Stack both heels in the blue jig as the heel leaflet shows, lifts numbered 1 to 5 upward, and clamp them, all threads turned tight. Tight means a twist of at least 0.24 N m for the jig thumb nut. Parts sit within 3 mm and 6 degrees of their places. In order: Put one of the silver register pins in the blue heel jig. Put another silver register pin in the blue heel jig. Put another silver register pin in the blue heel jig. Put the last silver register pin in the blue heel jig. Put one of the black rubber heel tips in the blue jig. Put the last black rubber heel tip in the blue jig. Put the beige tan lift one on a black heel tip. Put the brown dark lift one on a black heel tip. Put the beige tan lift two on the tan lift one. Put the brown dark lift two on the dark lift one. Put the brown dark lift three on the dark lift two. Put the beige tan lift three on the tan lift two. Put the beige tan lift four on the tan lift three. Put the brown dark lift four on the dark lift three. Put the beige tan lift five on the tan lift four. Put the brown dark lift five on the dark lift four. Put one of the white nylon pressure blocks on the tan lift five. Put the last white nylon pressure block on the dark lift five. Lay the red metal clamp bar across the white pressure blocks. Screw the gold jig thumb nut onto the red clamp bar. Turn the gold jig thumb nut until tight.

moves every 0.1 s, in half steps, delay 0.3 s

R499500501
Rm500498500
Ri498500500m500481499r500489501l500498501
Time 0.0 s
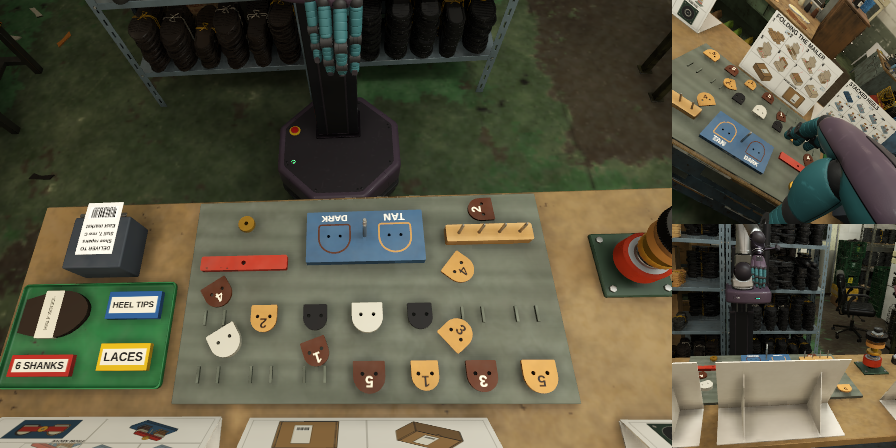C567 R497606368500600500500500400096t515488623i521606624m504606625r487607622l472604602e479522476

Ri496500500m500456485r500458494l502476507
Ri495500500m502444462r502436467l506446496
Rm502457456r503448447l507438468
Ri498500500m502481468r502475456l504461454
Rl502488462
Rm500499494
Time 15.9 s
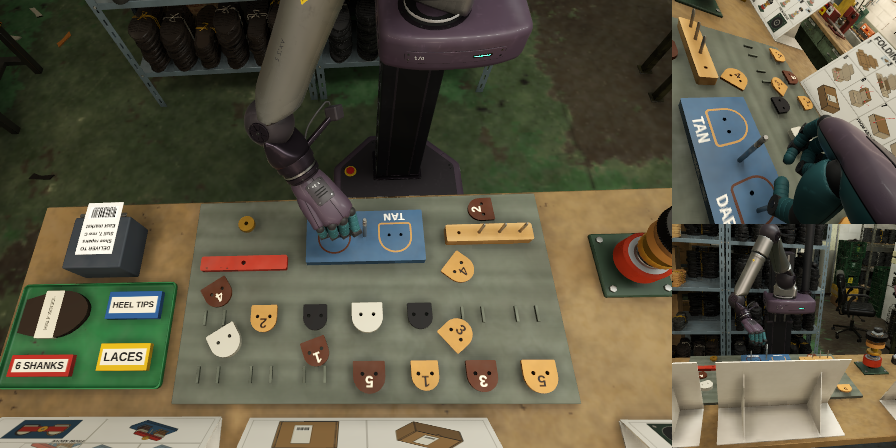C567 R495668321506600494564491423007t518532606i518563608m507544574r490541565l478539560e510543369

R629514503501500501500
R629518503
R627518505
R626518503499500501500
R624516505
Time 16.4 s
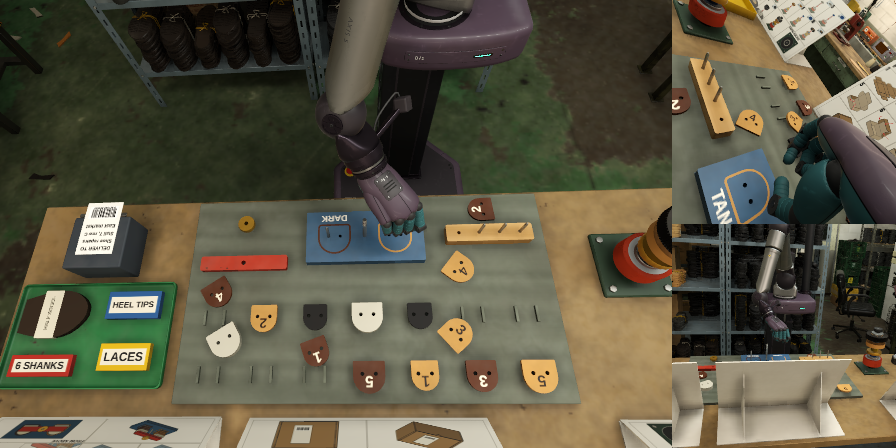C567 R524669321506600494564492423006t518532606i518562608m507544574r490541566l478539560e520538371

R623516503
R602520505
R569524504
R534522503
R513512501
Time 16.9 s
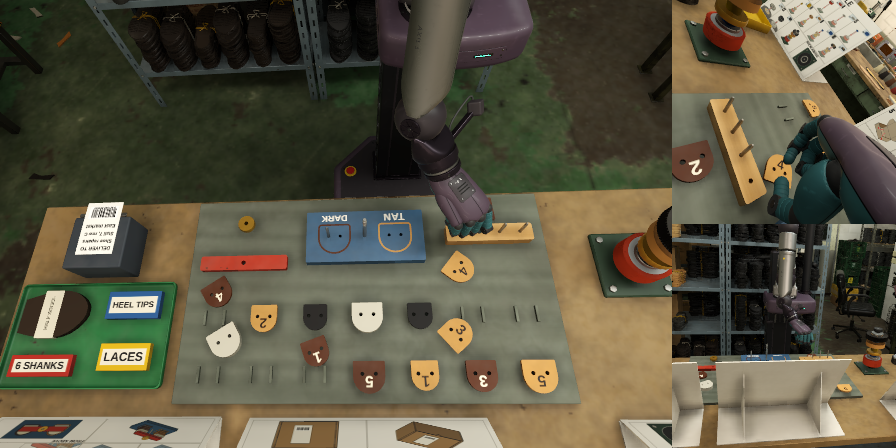C567 R552673321505600494564492424006t518532606i518562608m507544574r490541566l478539560e531539367

hold
hold
hold
hold
hold
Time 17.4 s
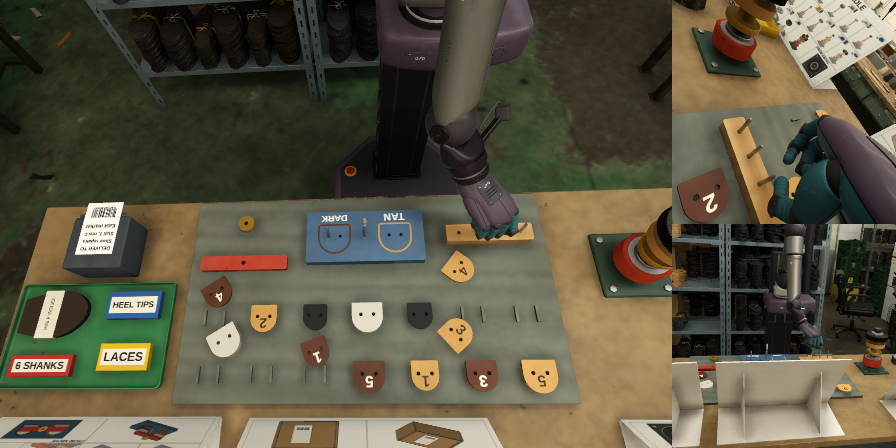C567 R559676322505600494564492423006t518532606i518562608m507544574r490541566l478539560e534542364

hold
R496500501
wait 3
R500516503
R501534501
R501544501
R500540500
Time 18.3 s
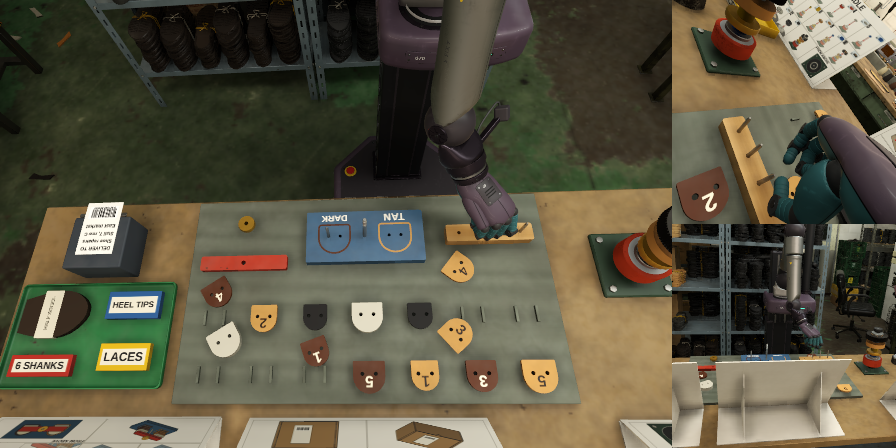C567 R559677322505600494564492424006t518532606i518562608m507544574r490541566l478539560e534542363

R499526504
hold
hold
R499498501
hold
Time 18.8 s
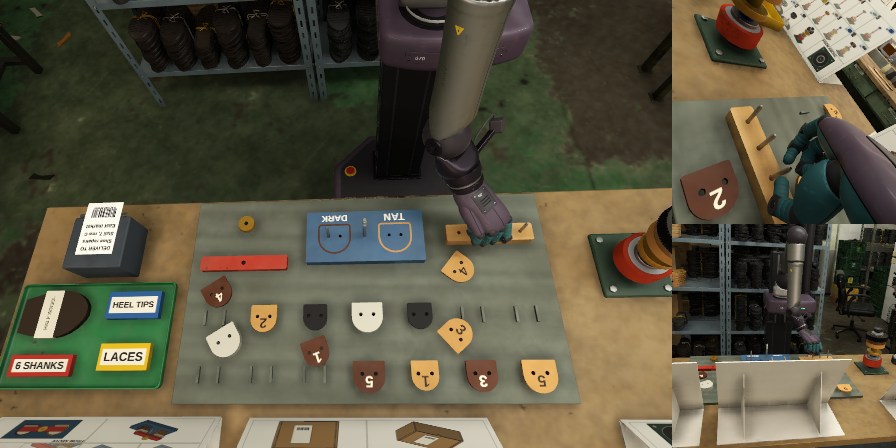C567 R559685322505600494564492423006t518532606i518562608m507544574r490541566l478539560e535549356

Rt500505500i500495500
hold
hold
Ri501495500
Rt500501500i501495500
Rt500501500
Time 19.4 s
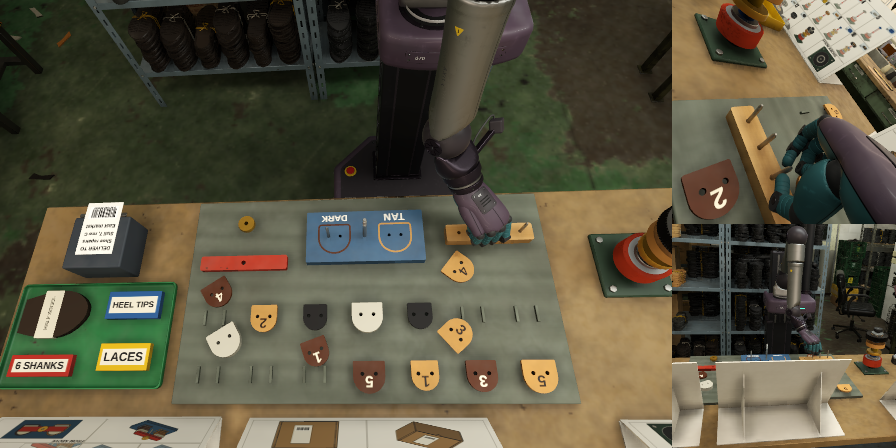C567 R559685321505600494564492423000t518536607i518558608m507544574r490541566l478539560e535549356

Rt500498500i500500499
Rt500501498i500498498m500500499r500500499l500500499
Rt500502497m500500497r500500497l501500497
Rt500504498i500496499
Rm500500497r500500497
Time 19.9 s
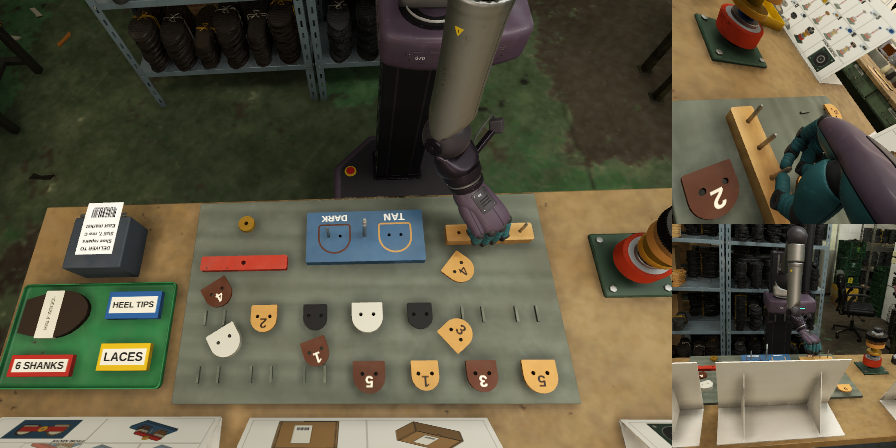C567 R559685321505600494564492423000t517535606i519555607m507544574r490541566l478539560e535549356

Rm500500497r500500497l501501497
R499496501t501503499m500500497
R499482501i501496498m500500497r500500497
R497464503m500500497r500500497l500500498
R489440503
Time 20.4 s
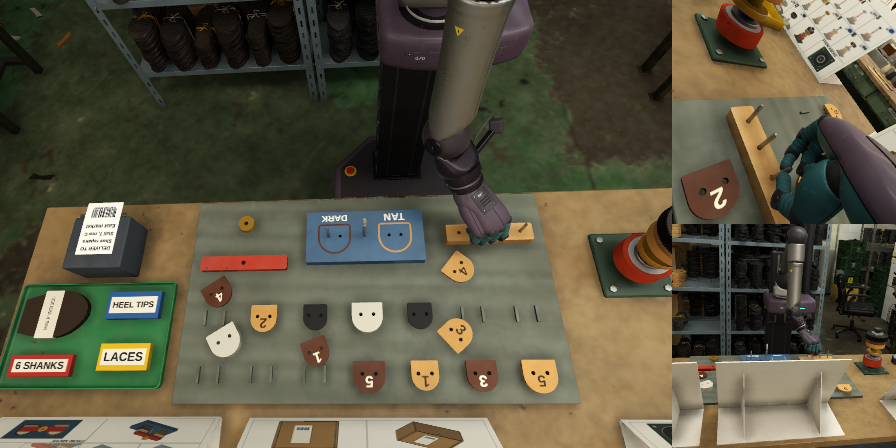C567 R559685321505600494564492423000t517536606i519553607m507544569r490541561l479540555e535549356

R470426502t500504499m500501498r499501498l500501498
R435430500
R400446499
R378456498e451476544
R371460499
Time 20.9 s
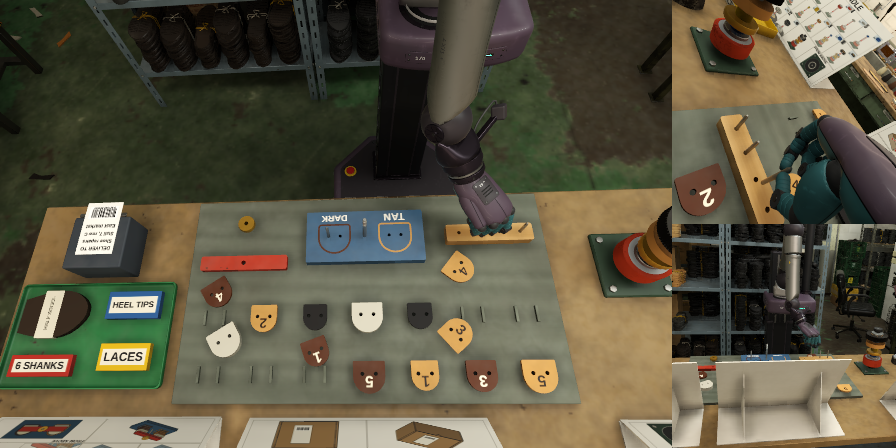C567 R554672321505600494564492424000t517536606i519553607m507545565r490541558l479540552e530539368

R373460501
R371462502
R371462499
R371462499
R371470499
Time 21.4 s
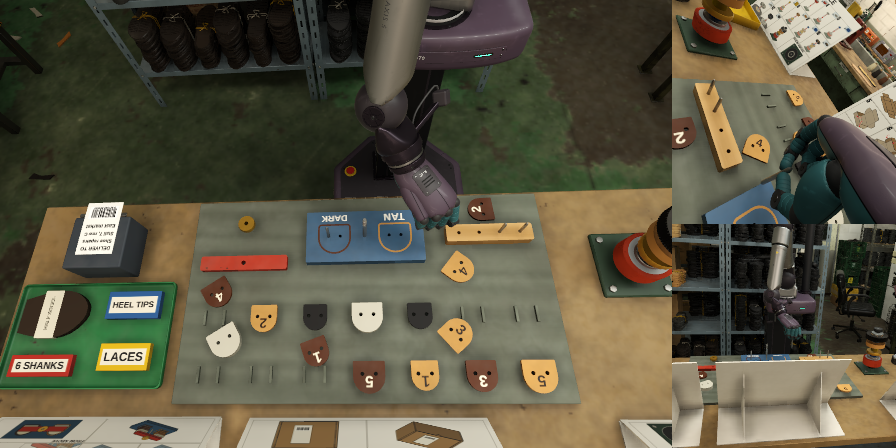C567 R526663321505600494564492423000t517537606i519553607m507545565r490541558l479541552e521535376

R373484501
R383518502
R401552501
R435578500
R467586502
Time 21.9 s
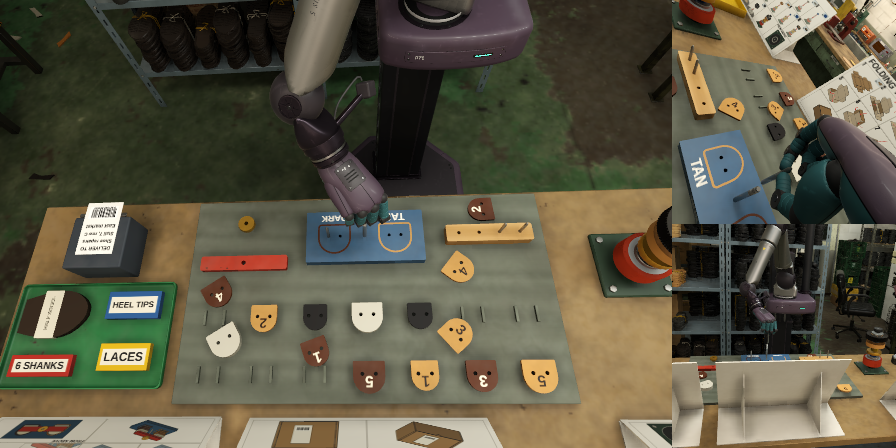C567 R497658320505600494564492423000t517537606i519553607m507545565r490541558l479541552e512538375

R490576504e457548472
R499558504
R501534501499500501500
hold
hold
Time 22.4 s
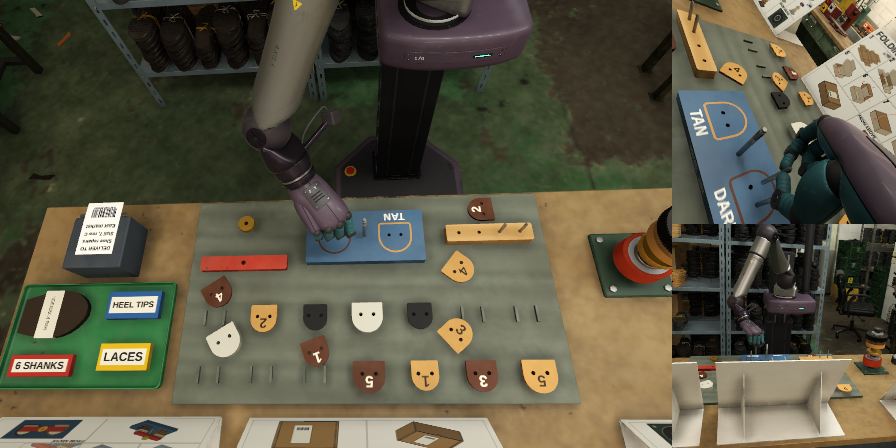C567 R488675321506600494564492424000t517537606i519553607m507545565r490541558l479541552e501550367

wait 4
R503498503
hold
hold
R501498501
hold
hold
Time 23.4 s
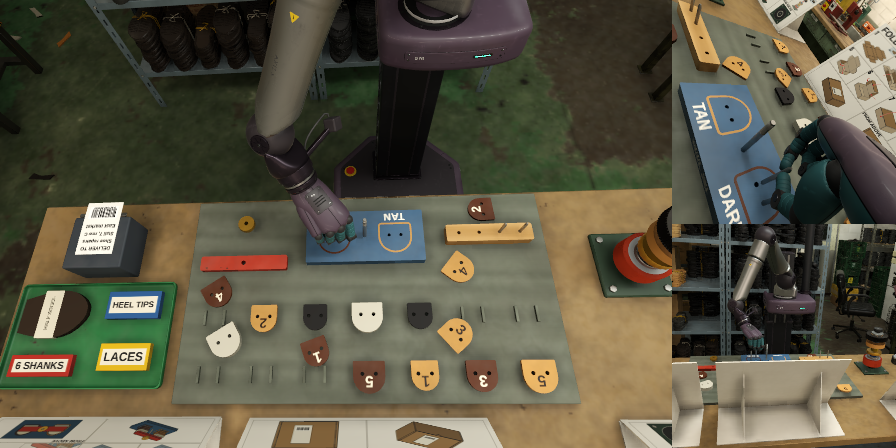C567 R489677320505600494564492424000t517537606i519553607m507545565r490541558l479541552e500551366

R501506504
R501514507499500501500
R503518508
R503516506
R501510504
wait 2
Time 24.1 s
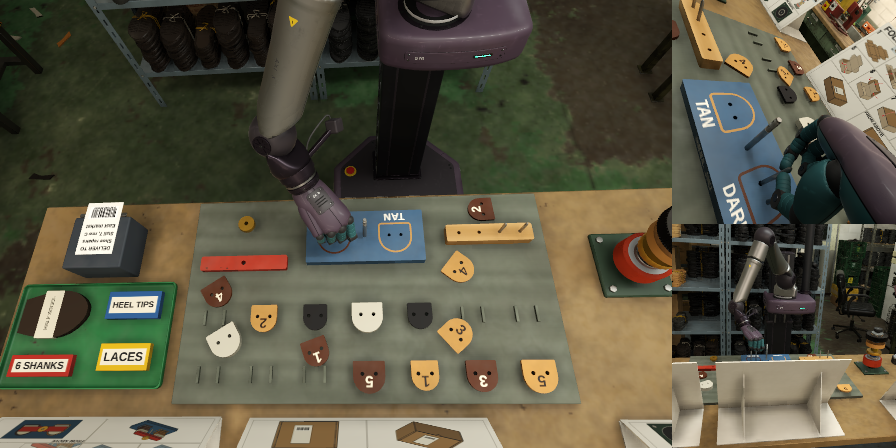C567 R489680321504600493564492424000t517537606i519553607m507545565r490541558l479541552e499552366

hold
R501504501
R501510501t501503499m500500499r500501499l500501500
R501514501
R499514501
hold
R501504501
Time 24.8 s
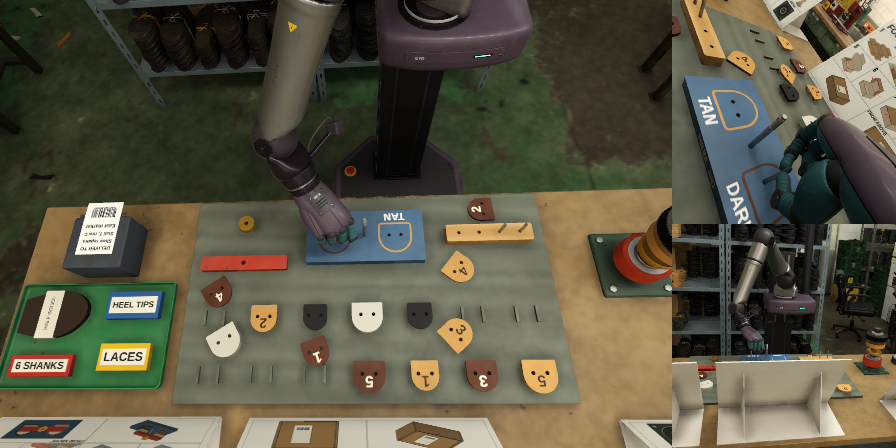C567 R489682321504600493564492424000t517536606i519553607m507545565r490542557l478541552e498554365

R501500501
hold
hold
Rt501502499i500498499
Rt500500501i500499500
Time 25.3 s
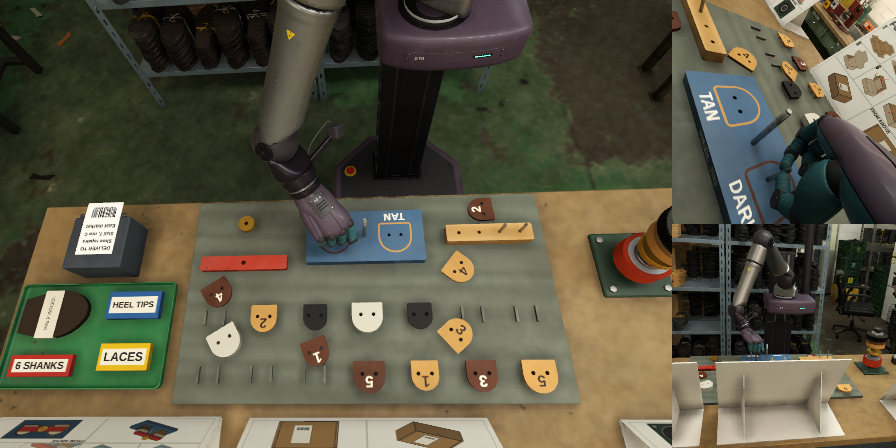C567 R489684321504600493564492424000t518536606i519553607m507545564r490542557l478542552e497555364

Rt500498500i500502500
Rt500495502i500504500
Rt500493501i499509500m500499502r500500502l500500502
Ri499508500m500499505l500498504
Rt500499498m500499507r500498506l500499503
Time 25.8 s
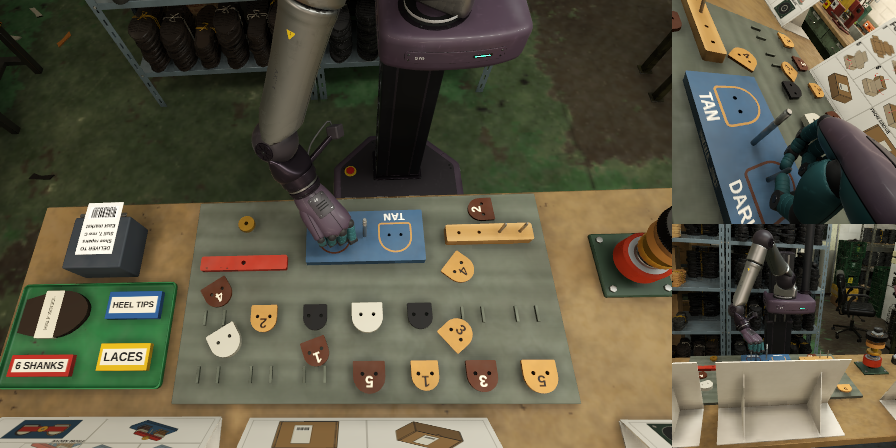C567 R489684321504600493564492424001t518534607i519555608m507545564r490542557l478542552e497555364

Rt500502498m499500506r500499504l501498504
R501490501m499500505r500500504
R501476501t500501500r500500502l501499503
R503452503m500500502r500500502
R506426503r500500502l500500502
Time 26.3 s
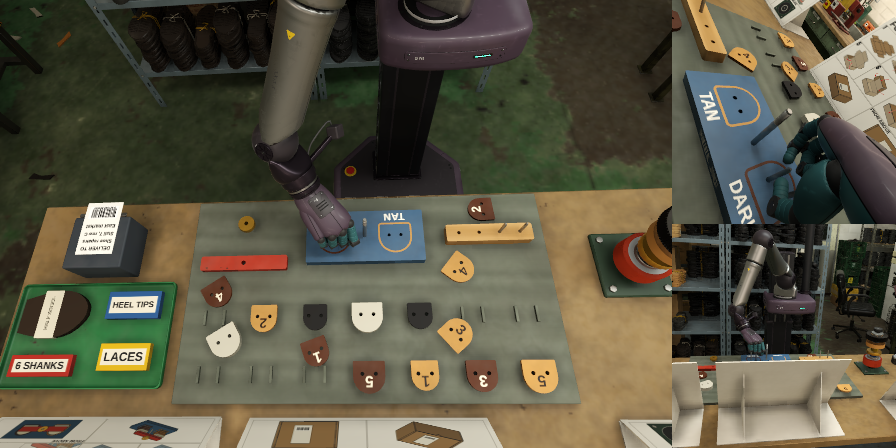C567 R489683321504600493564492424007t518531606i518563608m506544572r490541563l479539557e497555364

R528416503r500500502l500500501
R565430502r500499501
R599456502
R616480502e547464521
R622496502
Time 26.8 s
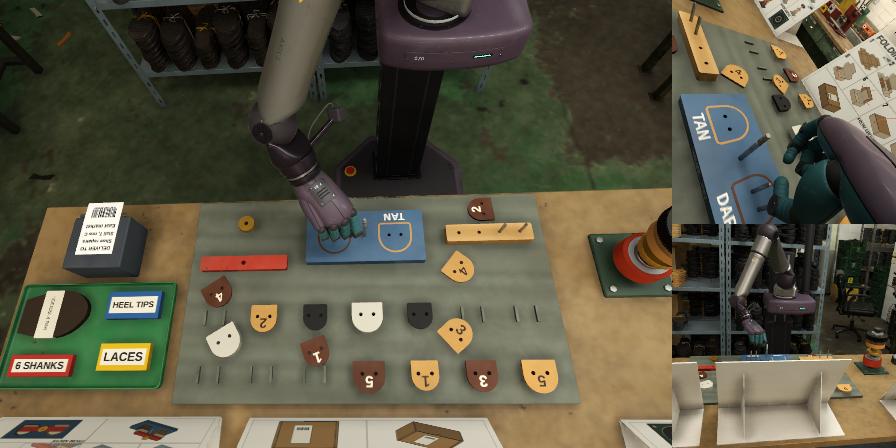C567 R494669321504600493564492424007t518531607i518563608m506543574r490541566l479539560e506544370

R623506503
R624512505
R626514503
R624514505
R623514503
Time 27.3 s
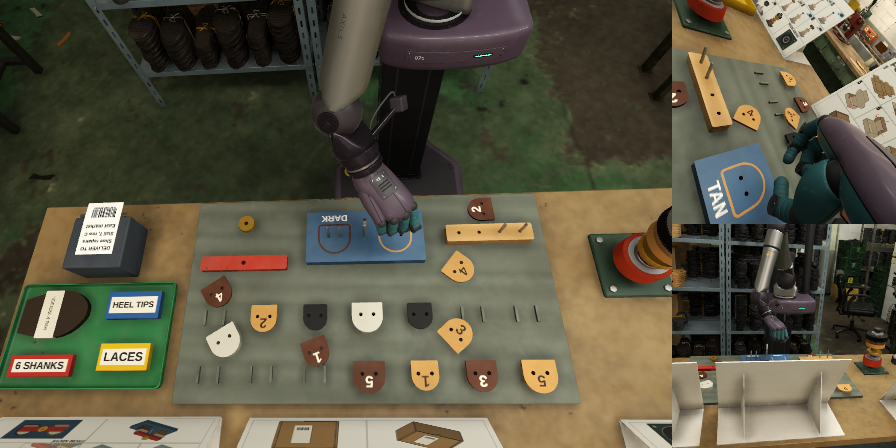C567 R521668321504600493564492424007t518531607i518563608m506543574r490540566l479539560e516538373

R623514503
R623514503
R620514503501500499500
R617512503
R598516504
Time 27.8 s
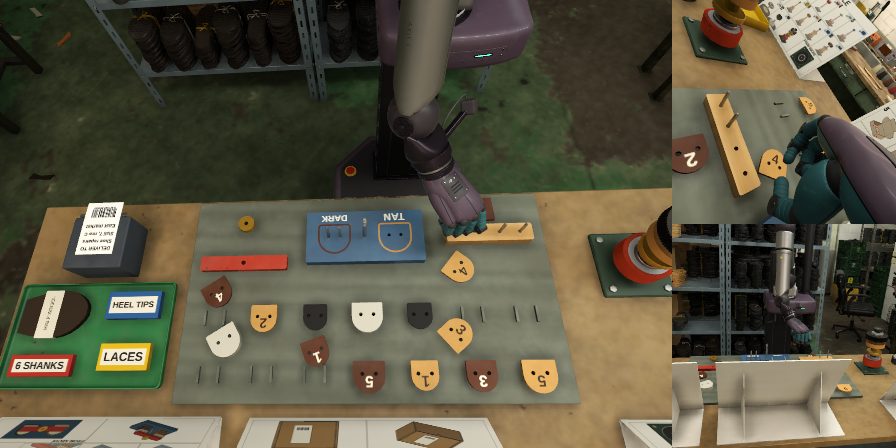C567 R549672321504600494564492424007t518531607i518563608m506543574r490540566l479539560e526538369

R566520504
R531520503
R510512501
hold
hold
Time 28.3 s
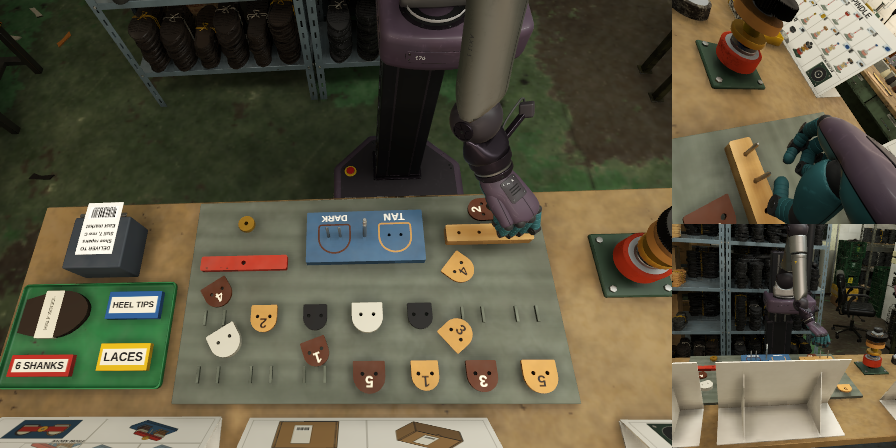C567 R569676322505600494564493424007t518531607i518563608m506543574r490540566l479539560e538541364

hold
hold
hold
R496500501
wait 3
R500516503
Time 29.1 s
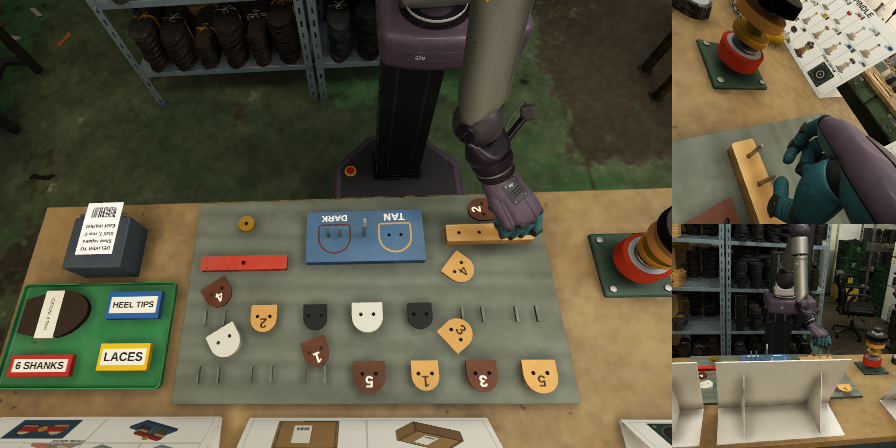C567 R569677321505600494564492423007t518531607i518563608m506543574r490540566l479539560e539542363

R500532503
R500542503
R500540503
R500526503
hold
hold
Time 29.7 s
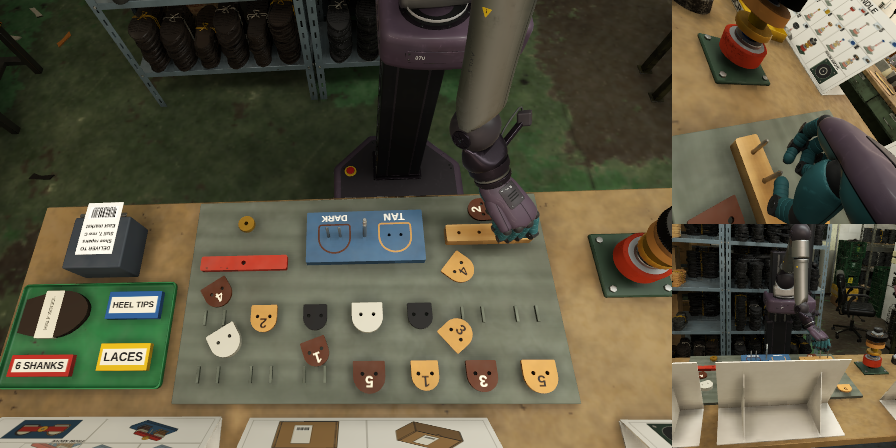C567 R569682321505600494564493424007t518531607i518563608m506543574r490540566l479539560e541547357

hold
Rt500505500i500495500
hold
Ri500495500
Ri501495500
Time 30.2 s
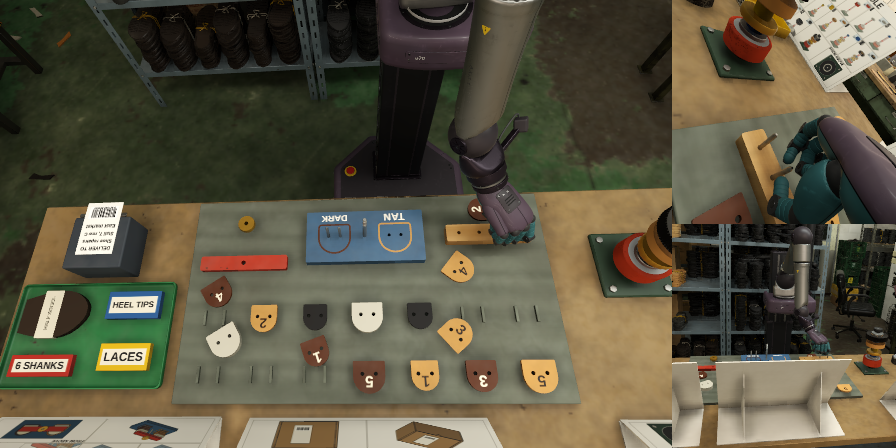C567 R569685322505600494564492424006t518532607i518562608m506543574r490540566l479539560e541549356

Ri501495500
Rt500501500i501495500
Rt500500499i500497500
Ri500499499
Rt500502498i500497498m500500497r500500497l501500497
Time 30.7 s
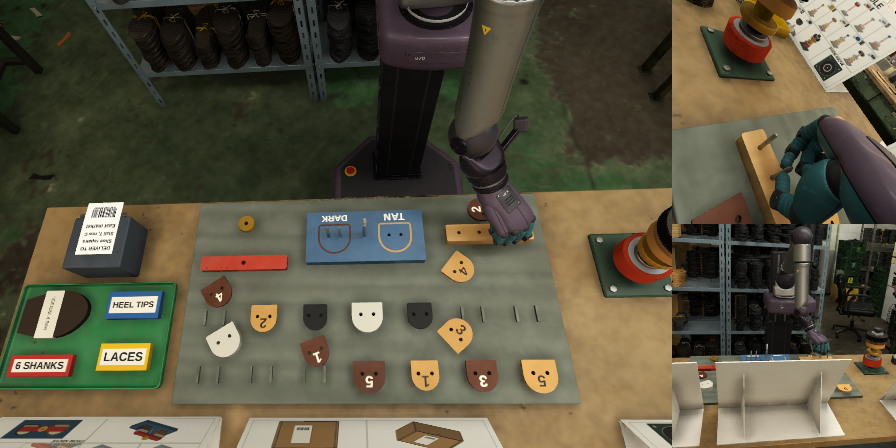C567 R569685322505600494564492424000t518536607i519555608m506543574r490540566l479539560e541549356

hold
Rt501504498i501496498m500500497r500500497
Rm500500497r500500497l500500497
R497496503m500500497
R497484503t500504499m500500497r500500497
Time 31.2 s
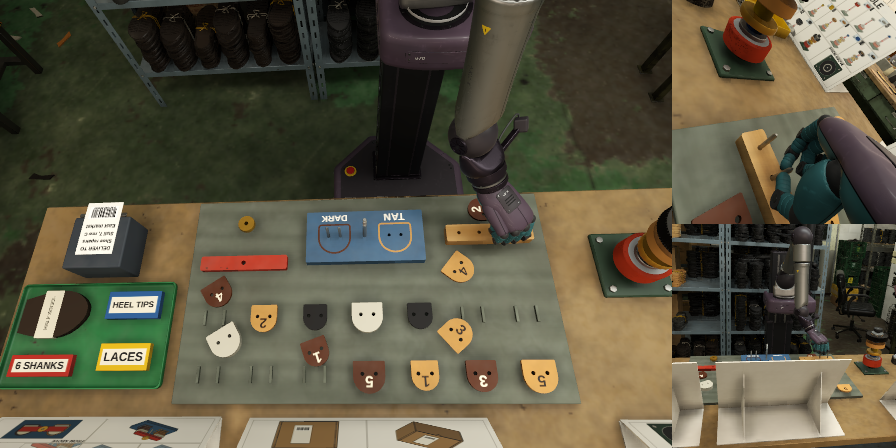C567 R569685322505600494564492423000t518536606i519553608m506544571r490540563l479539557e541549356

R496468501m500500497l500501498
R493448501
R479438502m500500497r500501498
R448448502
R414468499m500501498r500501499l500501499
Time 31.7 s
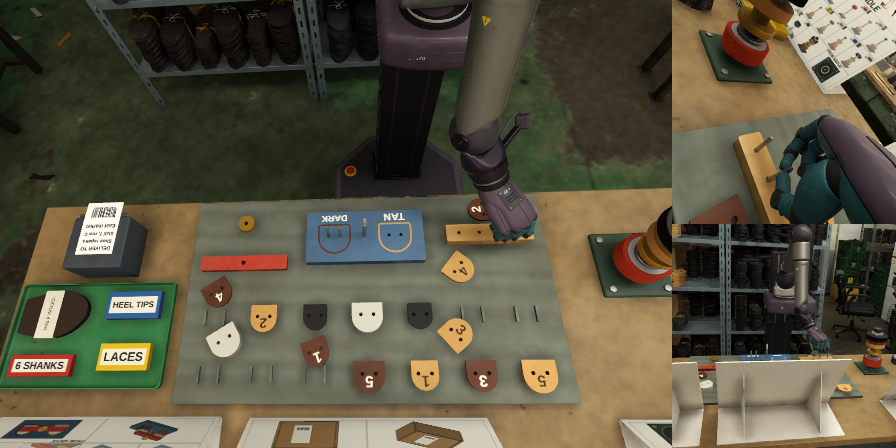C567 R569680321505600494564492423000t518537606i520553608m506544567r490540559l479540553e540545360

R388486499t501502499i500498499m500501500r499502499e428494519
R381494498m500500502r499501501l500500501e431500513
R380498499e436504510
R380500499m500500502r500500502e442508510
R378500501t500502499m500500502l501500501
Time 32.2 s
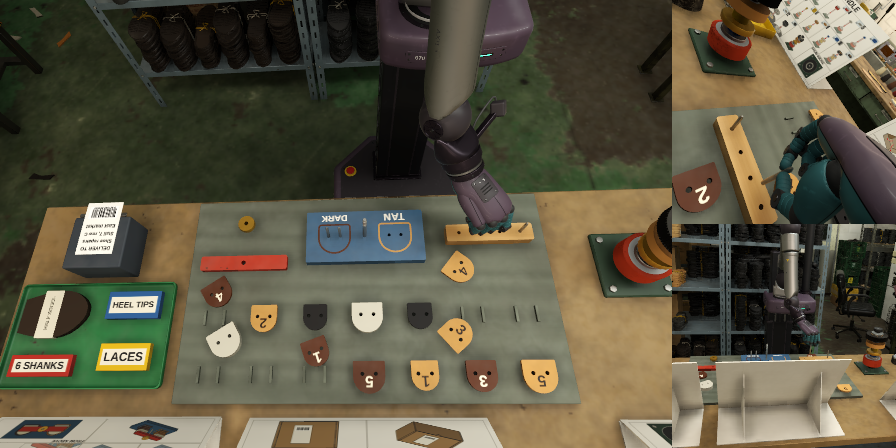C567 R550673321505600494564492424000t518537606i519554608m506544565r490542558l478541553e526539368

R380500499
R385502499
R395508501500498500500
R426520500
R459526502
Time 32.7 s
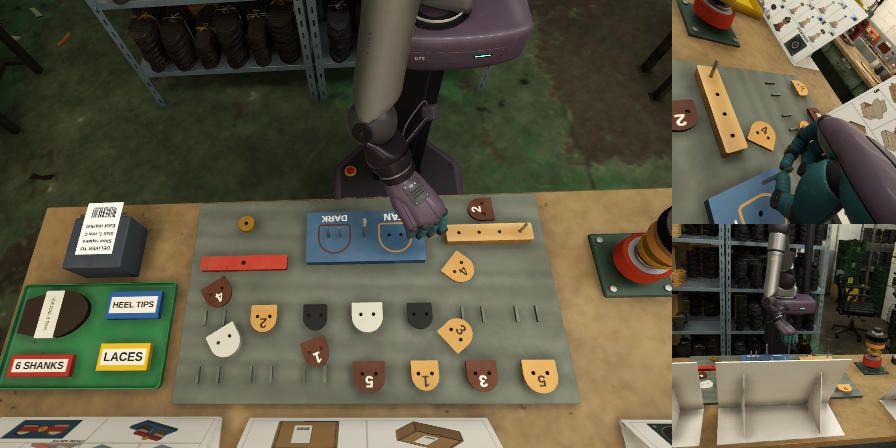C567 R523673320505600494564492424000t518537606i519554608m506544568r490542560l479540554e514541370

R487520501
R497510503
hold
hold
hold
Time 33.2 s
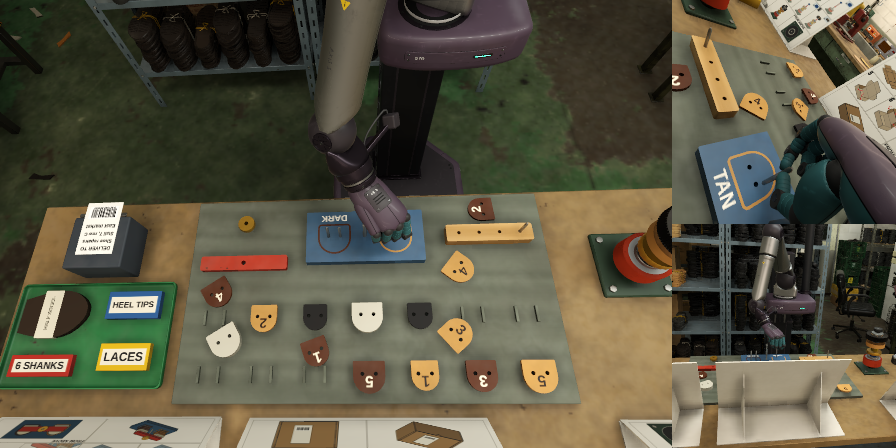C567 R513677320505600494565492424000t518537606i519554608m506544568r490542560l479541554e509546367

hold
hold
R501498501
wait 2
R503508506499502499500
R504516507497502497500
R503518508
R501516504
hold
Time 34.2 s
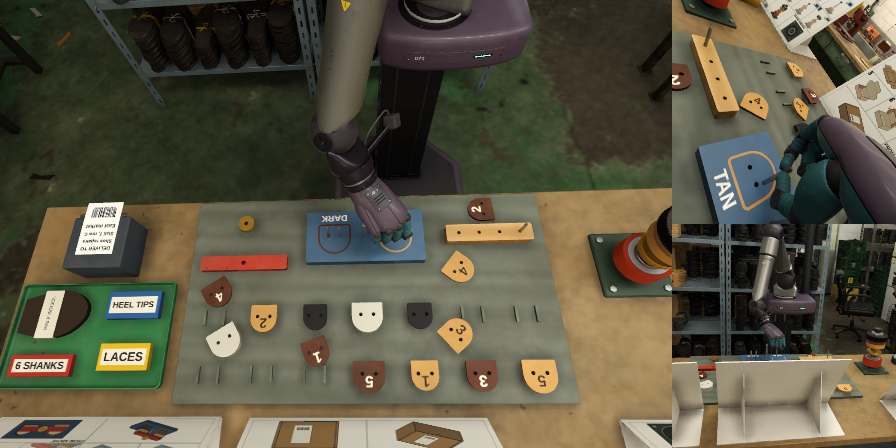C567 R514678321505600494564492424000t518537606i519554608m506544568r490542560l479541554e508547366

hold
hold
hold
R500504503
R500510503
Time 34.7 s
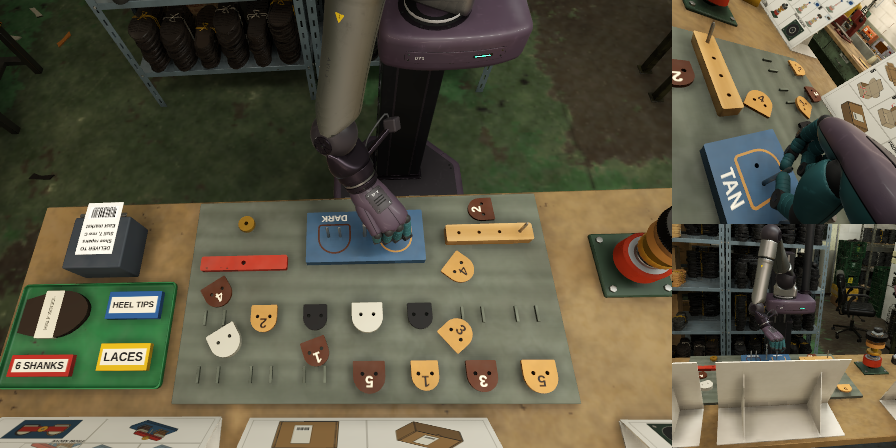C567 R514681321506600493564491424000t518537606i519554608m506544568r490542560l479541554e506548365

R500516503
R501514501
R501510501
hold
hold
hold
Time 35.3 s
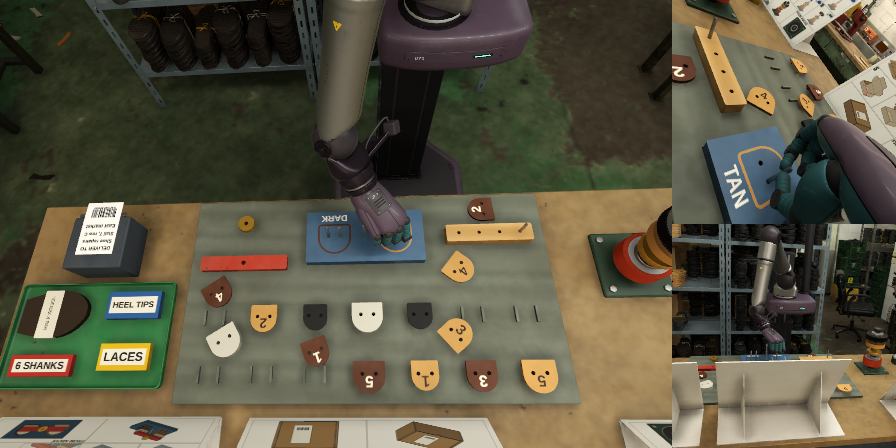C567 R514683321506600493564491424000t518537606i519554608m506544568r490542560l479541554e505550363

Rt501501500i500498499
Rt500501500i500499500
Rt500499500i500501500
Rt500497500i500503500
Rt500495500i500505499
Rt500493502i499509500m500500502r500500502l500500502
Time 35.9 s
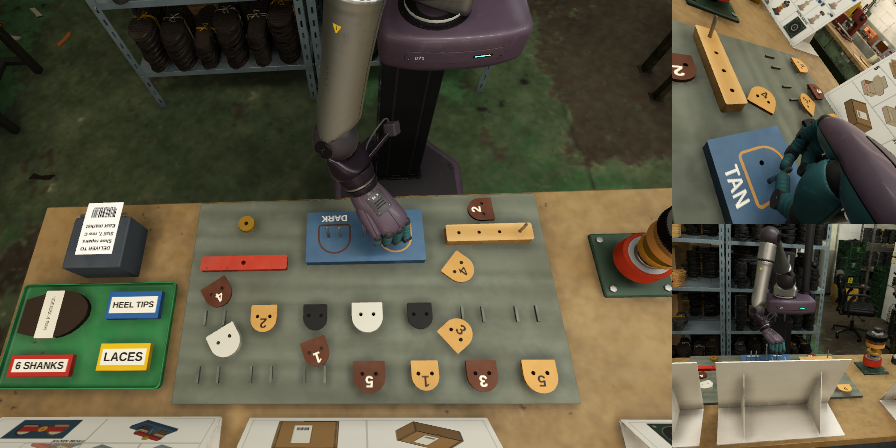C567 R514684321506600493564491424000t518536606i519554608m506544568r490542560l479541554e505551363

Rt500498500i499506500m500500504r500498503l500499504
Rm500500505r500498504
R499496501m500500504
R499484501r500500502l500500501
R504470501r500500502l501500501
